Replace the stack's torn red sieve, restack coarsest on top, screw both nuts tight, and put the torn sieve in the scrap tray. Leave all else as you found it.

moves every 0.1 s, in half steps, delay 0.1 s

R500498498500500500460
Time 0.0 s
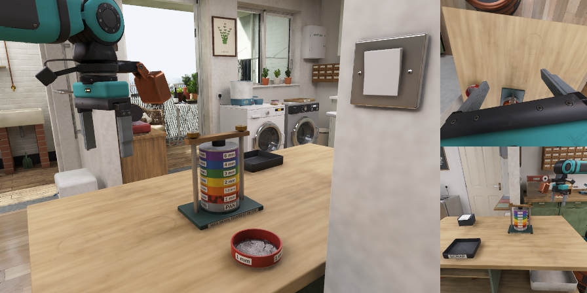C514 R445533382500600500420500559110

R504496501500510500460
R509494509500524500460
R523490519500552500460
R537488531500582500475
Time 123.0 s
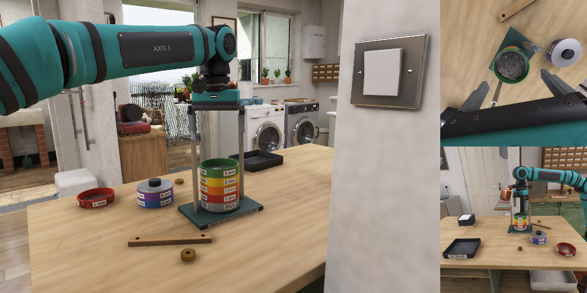C514 R496534426500600500402500521110

R473410538500494500500
R470448545500494500500
R462490546500492500500
R452526545500490500500
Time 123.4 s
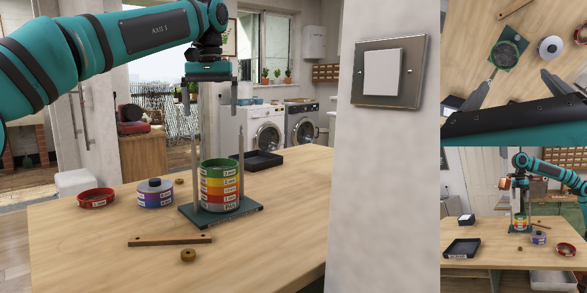C514 R492523433500600500402500517110

R432554536500488500500
R412572521500486500500
R392584508500484500500
R381590499500482500500
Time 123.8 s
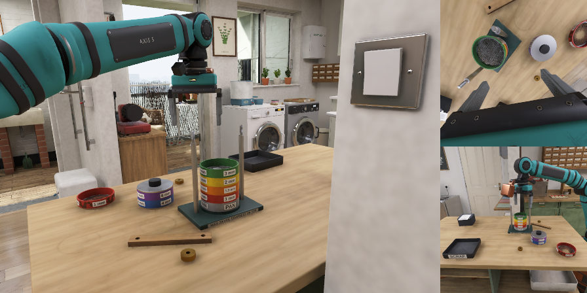C514 R479534438500600499400500510110

R376594496500482500500
R378598495502484502500
R392602495502486502500
R419602496502490502500
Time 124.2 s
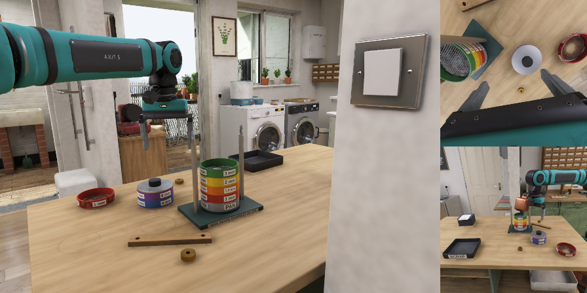C514 R459550438500600500400500500110

R449592497500492500500
R475570498
R490542497
R495518497
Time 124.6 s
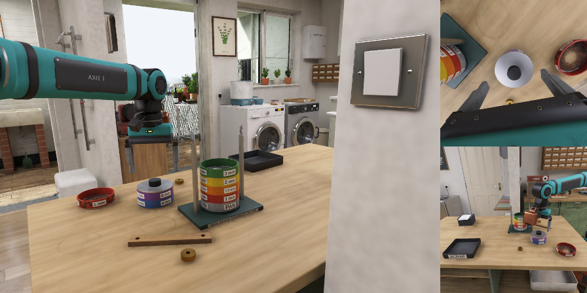C514 R452564438500600499400500496110

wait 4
R502498498
R502496498
hold
R502496498
hold
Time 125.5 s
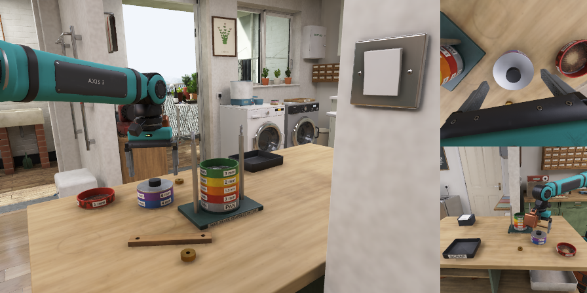C514 R452565438500600500400500496110

hold
R500506498
R499518496
R500540498
R500558498
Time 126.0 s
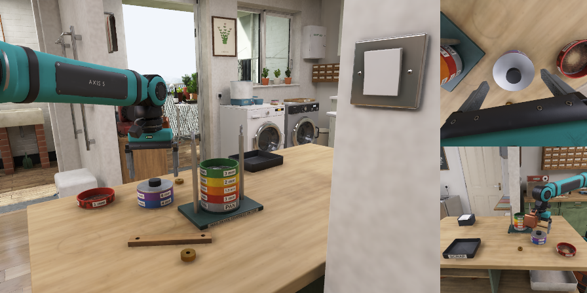C514 R452568438500600500400500496110

R502570498
R500570498
R499558496
R499542496
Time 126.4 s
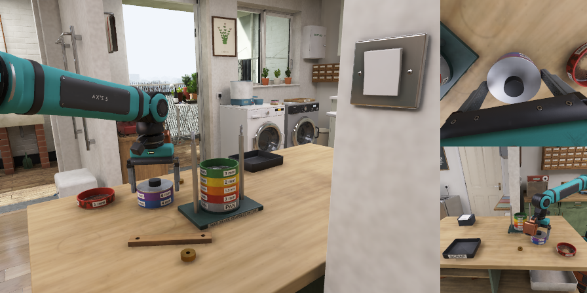C514 R452579438500600500400500496110

R500522498
hold
hold
hold
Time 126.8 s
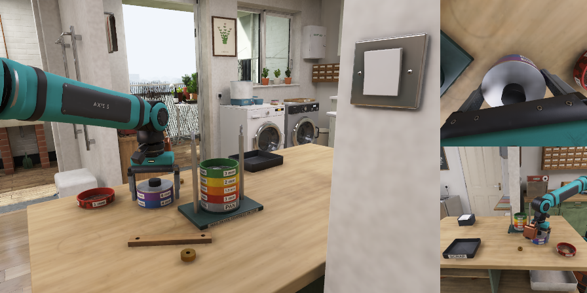C514 R452583438500600500400500496110

R500498498500500500460
R502498498500500500460
R502498498500500500460
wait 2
R500496498502500500460
R500496498502500500490
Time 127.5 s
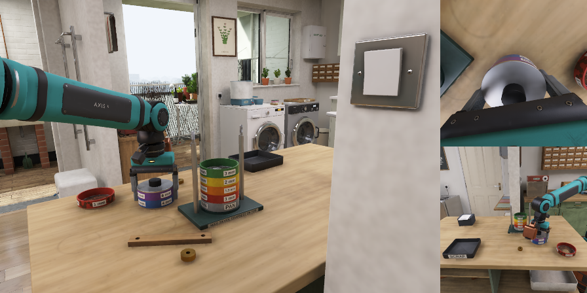C514 R453583438500600500400500496100

R500498498500500500490
R500498498500500500490
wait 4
R506488497
R514474498500502500500
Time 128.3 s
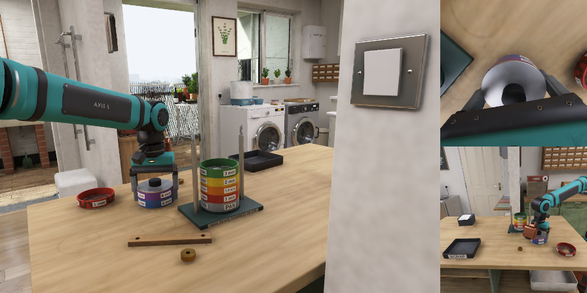C514 R453583438500600500400500496100

R530450498500504500500
R546426497500508500500
R560404497500510500500
R570392498502510500500
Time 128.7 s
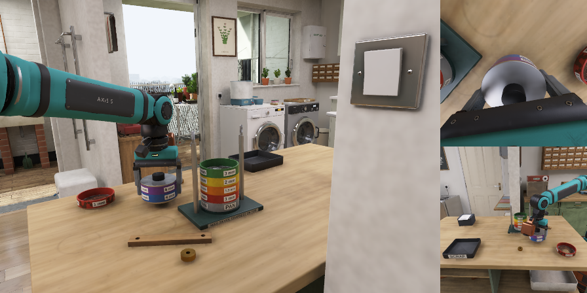C514 R458575438500600499400500499100

R572384498502510500500
R574384497500510500500
R576386497500510500500
R581392498500512500500
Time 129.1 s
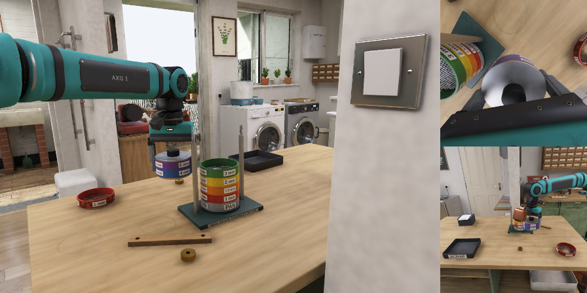C514 R470557438500600500400500505100

R589402497500512500500
R592412495500514500500
R584422482500512500500
R568432468500512500500
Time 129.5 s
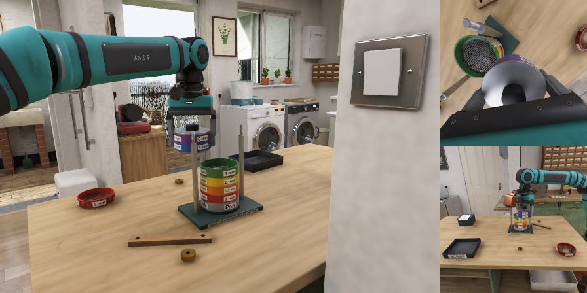C514 R484541438500600500401500512100

R550444454500510498500
R536464452500508498500
R528498458500506498500
R521530463500506500500
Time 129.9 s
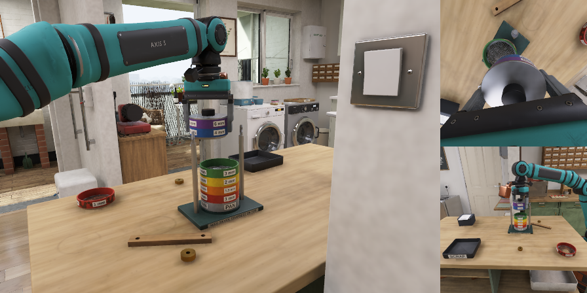C514 R493533431500600500402500518100

R521558463500506500500
R523570460500506500500
R517564465500506500500
R513548476
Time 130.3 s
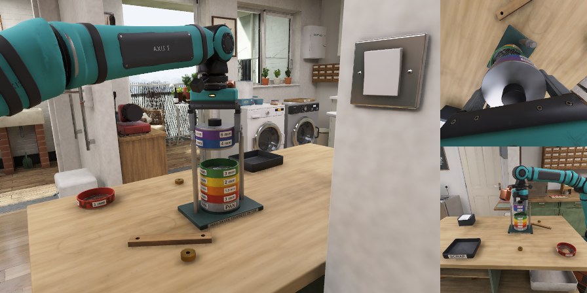C514 R497543425500600500402500521100

R506524487
hold
R499498496
hold
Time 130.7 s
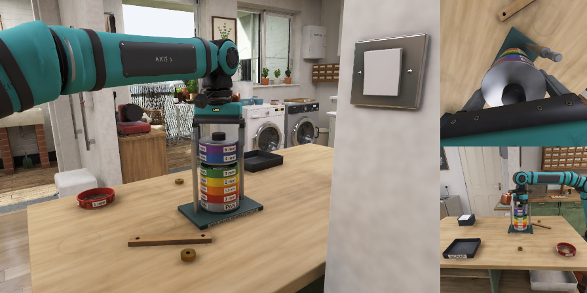C514 R498548423500600500403500523100

R498496498
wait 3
R498496500
hold
hold
R498502498
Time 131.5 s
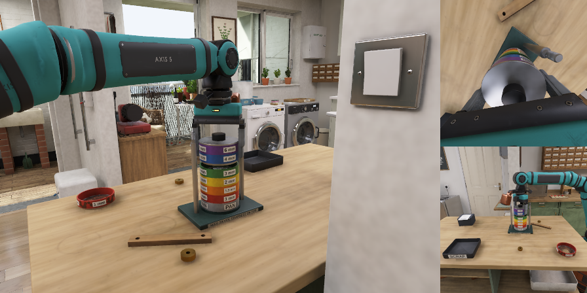C514 R498548423500600500403500523100

R498510498
R498516498
R498516498
R498510498
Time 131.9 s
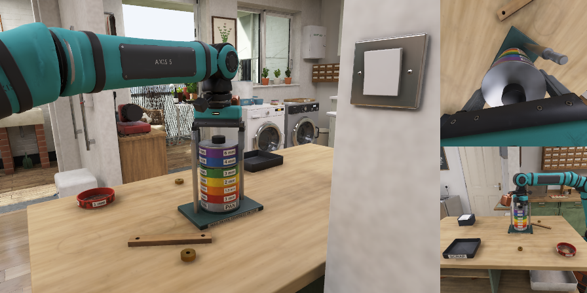C514 R498551423500600500403500523100

hold
hold
R500498498500500500510
hold
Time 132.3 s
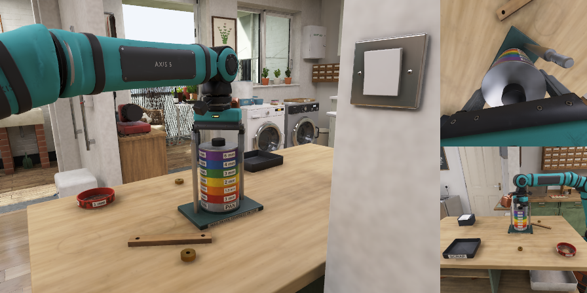C514 R498551423500600500403500523110

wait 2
R498496498
R498486498
R498468498
R500434498
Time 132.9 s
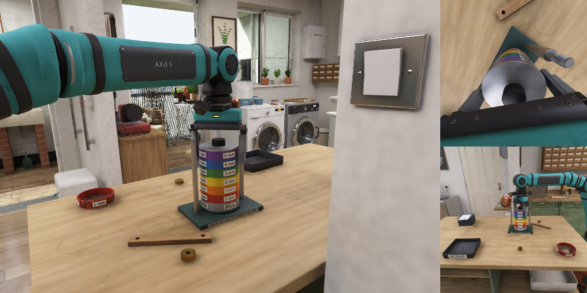C514 R498551423500600500403500523110

R500404498
R497374496500502500500
R493362491500508500460
R475368469500530500460
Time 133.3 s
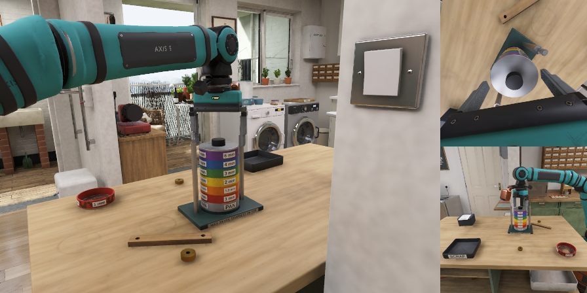C514 R498535423500600500403500523110

R458390445500556500460
R437424416500584500462
R423460398500602500500
R425510398500602500500
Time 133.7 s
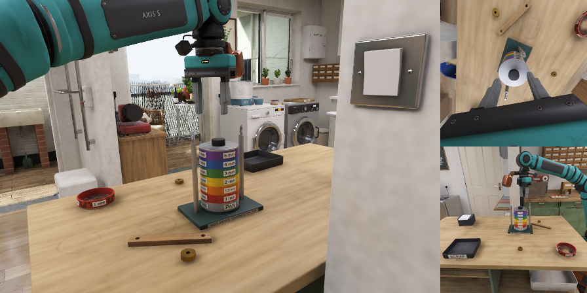C514 R491518414500600500416500554044

R432554409500592500500
R445598427500576500500
R453626438500564500500
R457642444500556500500
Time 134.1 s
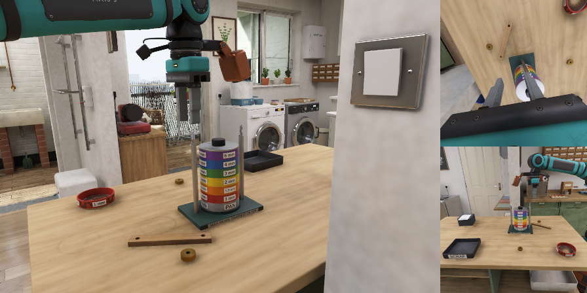C514 R480528399500600500453500588044

R460650447500550500500
R465652451500548498500
R467652454500544498500
R472642464500536500500
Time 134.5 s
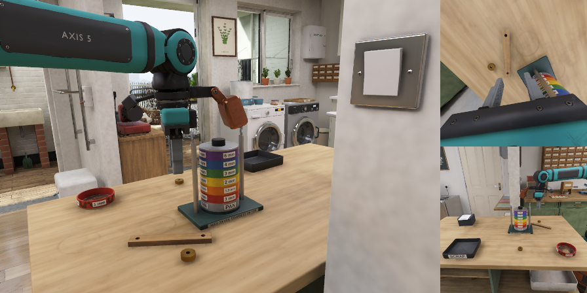C514 R474553391500600500482500598044

R478628473500526500500
R488596484
R493566491
R497532496500502500500
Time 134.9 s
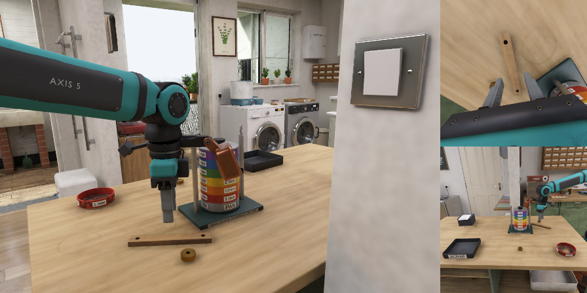C514 R471574387500600500496500600044

R498514498
hold
hold
hold
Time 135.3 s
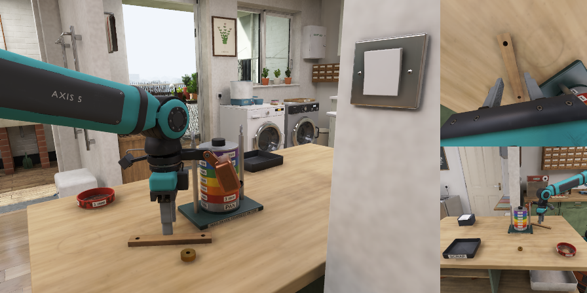C514 R471577387500600500497500600044

R500504498
R499512496
R499526496
R499536496
R500536498
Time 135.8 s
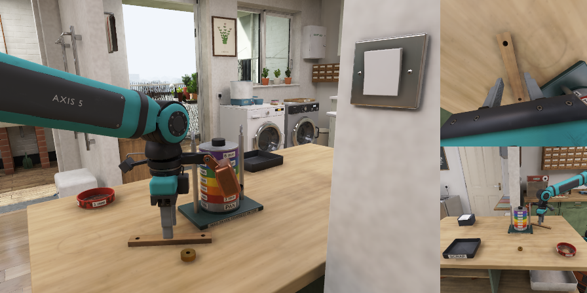C514 R471581386500600500497500600044

R500528498
R498516498
hold
hold
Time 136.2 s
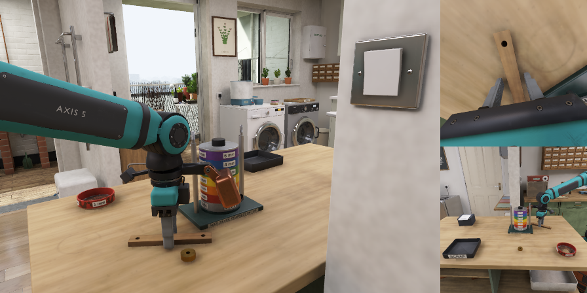C514 R471585386500600500497500600044

hold
R500498500500500500460
R500498500500500500460
R500498498500500500466
hold
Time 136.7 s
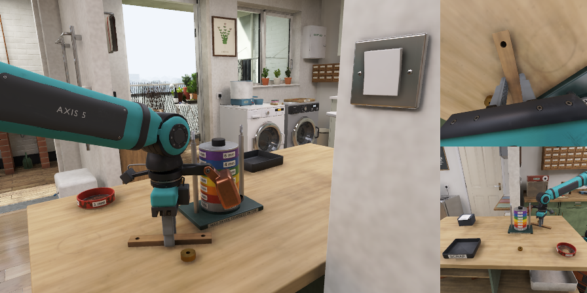C514 R471585386500600500497500600025

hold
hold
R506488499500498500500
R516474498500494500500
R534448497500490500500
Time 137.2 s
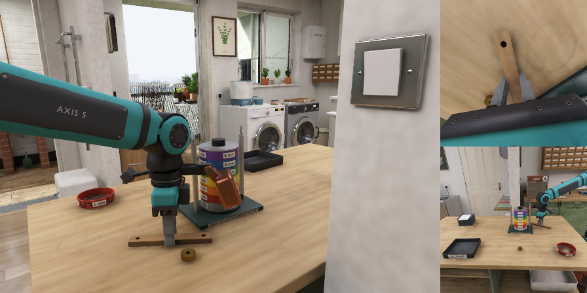C514 R472583386500600500495500600025

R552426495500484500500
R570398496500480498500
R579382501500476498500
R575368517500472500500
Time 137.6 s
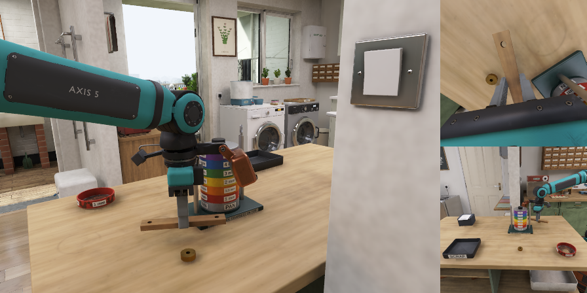C514 R482569386500600500485500599026

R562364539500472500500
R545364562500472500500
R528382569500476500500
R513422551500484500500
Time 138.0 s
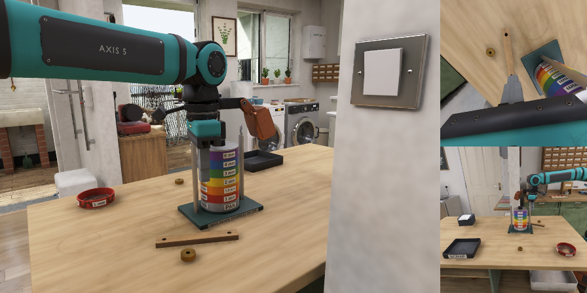C514 R491547394500600500470500595000

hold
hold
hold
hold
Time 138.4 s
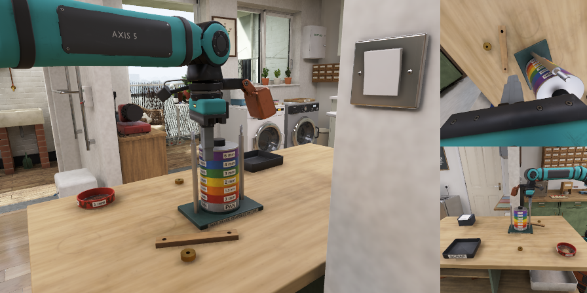C514 R492543397500600500466500594000

R497508496500502500540
R495522491500504500540
R487548482500508500540
R482574474502514500521
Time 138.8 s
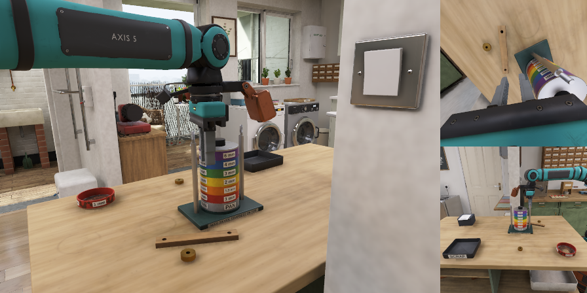C514 R491546396500600500468500595042

R477602467502518498500
R474620461500522498500
R474620461500520500500
R476608463500518500500
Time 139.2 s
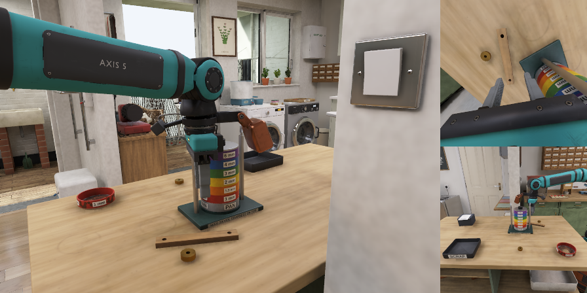C514 R488565391500600500479500598044

R482580472500514500500
R487554482500510500500
R492526489
R495510495
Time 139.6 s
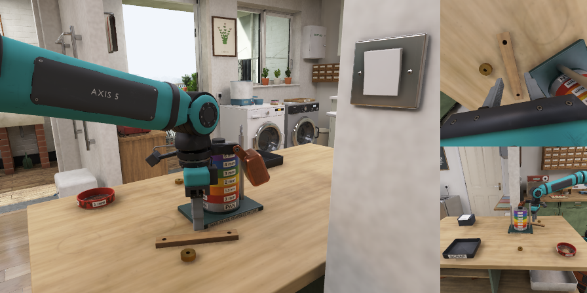C514 R485576387500600500486500599044

hold
hold
hold
R500504498
R500512498
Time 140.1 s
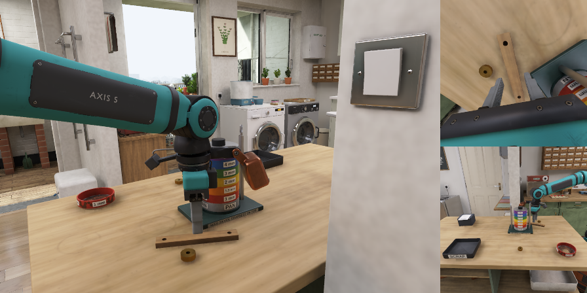C514 R485577387500600500486500599044

R500528498
R500538498
R500536498
R498528498
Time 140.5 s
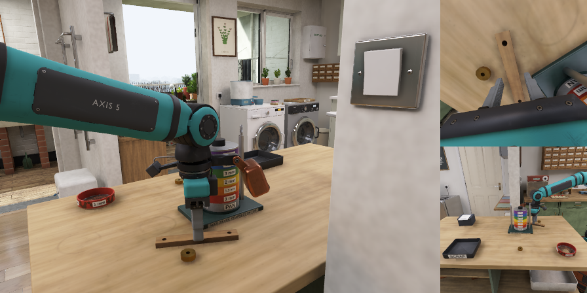C514 R485583387500600500486500599044

R498514498
R498506500
hold
R498498500500500500460
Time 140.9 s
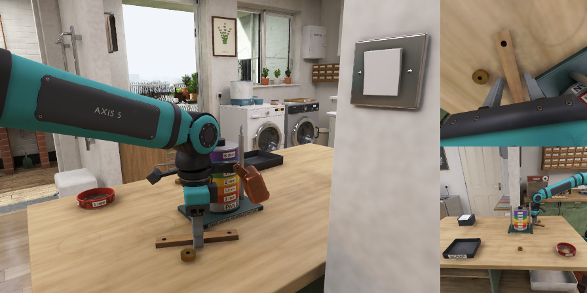C514 R485585387500600500486500599044

R498498498500500500460
R500498498500500500462
R500498498
hold
hold
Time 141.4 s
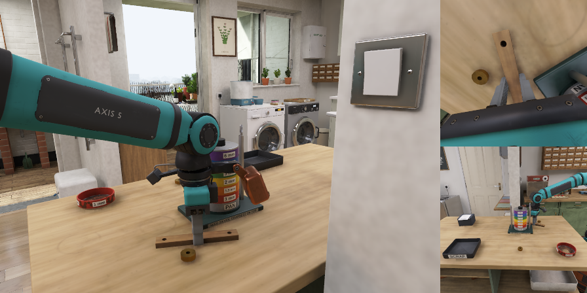C514 R485585387500600500486500599025

R498486502
R501472506500498498500
R502446512500494498500
R505420520500492500500
R508392527500490500500
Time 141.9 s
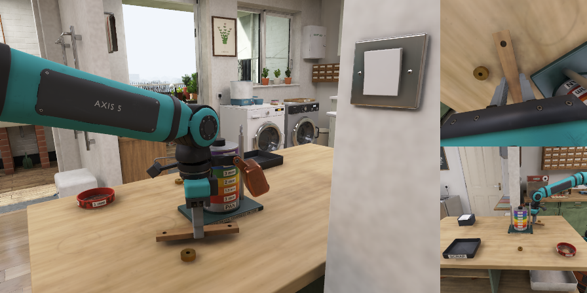C514 R486578389500600500483500599025

R511370533500490500500
R511358537500488500500
R512352539500488500500
R514352542500486500500
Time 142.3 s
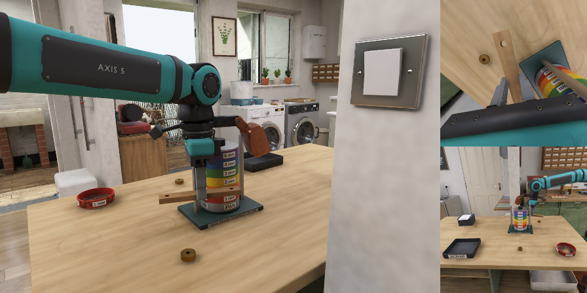C514 R488556395500600500477500597025

R515354548500484500500
R519362560500480500500
R523374573500476500500
R529398587500470500500
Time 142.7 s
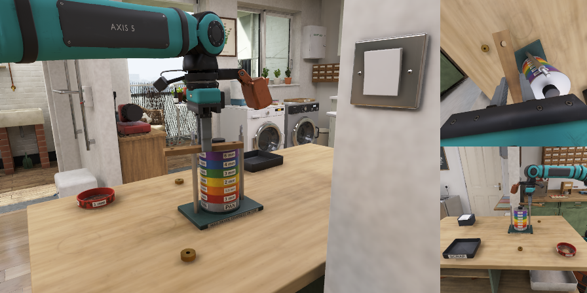C514 R491533404501600500467500594025

R532426594500468500500
R529462591500470502500
R526492579500474502500
R516514554500482500500
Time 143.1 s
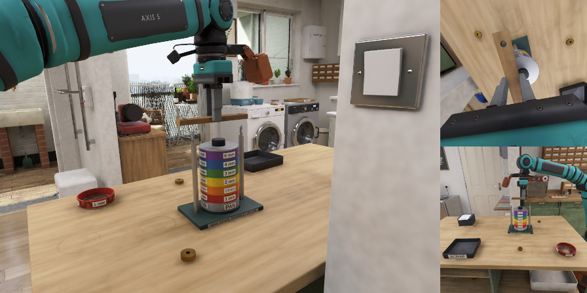C514 R496524419500600500451500587025

R508522529
R504518512502496500500
R500508502
hold
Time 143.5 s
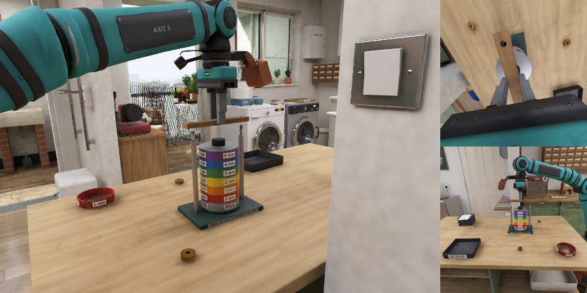C514 R498527423500600500447500585025

hold
hold
R500504498
R500508498
R500514498
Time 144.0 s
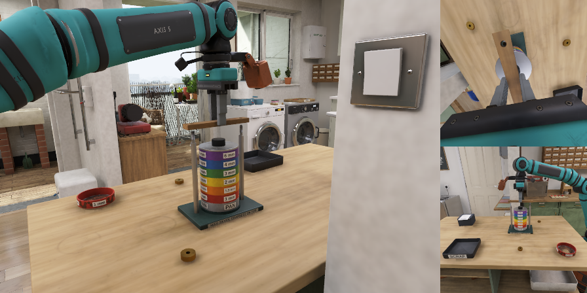C514 R498528423500600500447500585025

R500512498
R500508498
R498504498
hold
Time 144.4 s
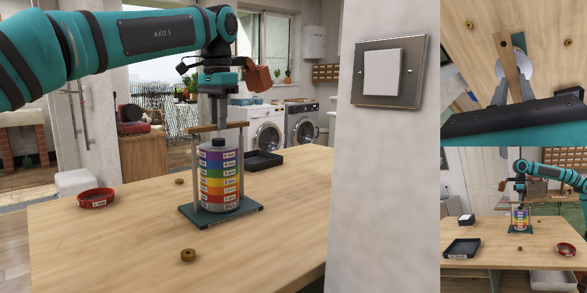C514 R498530423500600500447500585025

hold
hold
R500508498
R500520498
R500528498
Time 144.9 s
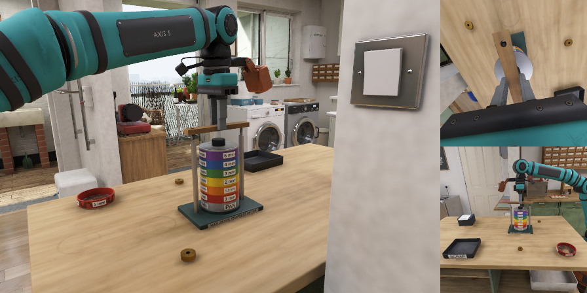C514 R498531423500600500447500585025

R498528498
R498520498
hold
hold
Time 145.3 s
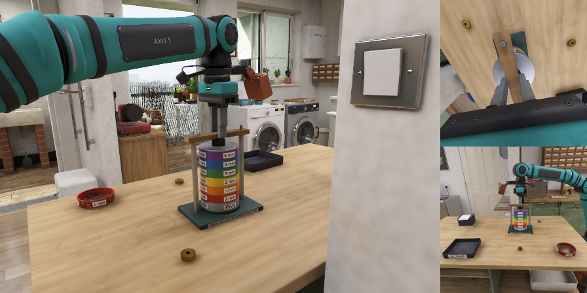C514 R498536423500600500447500585025

hold
R500498498500500500519
hold
hold
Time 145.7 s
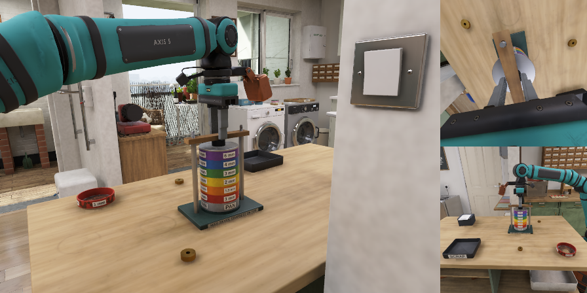C514 R498536423500600500447500585044

hold
R498494498
R498484498
R496472501
R493464507500496500500
